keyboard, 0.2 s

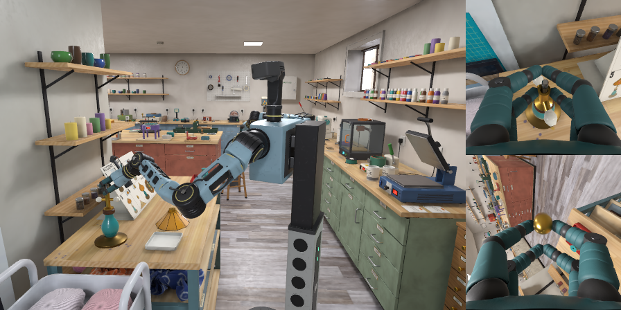R 70 294 1992, -28 58 77, 11 81 -57, 19, tips 19 -18 131, 19 17 130, -19 6 127, -19 -6 127. L -523 404 1197, -80 56 23, 27 0 96, 0, tips 18 5 130, 19 -9 130, -19 -13 131, -19 16 131. Base. Camera 1441, 0 21 98, 100 -1 0

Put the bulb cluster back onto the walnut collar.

R> x15 L> z19 thumb 0 15 1 index 0 -12 2 middle 0 -9 2 ring 0 8 2
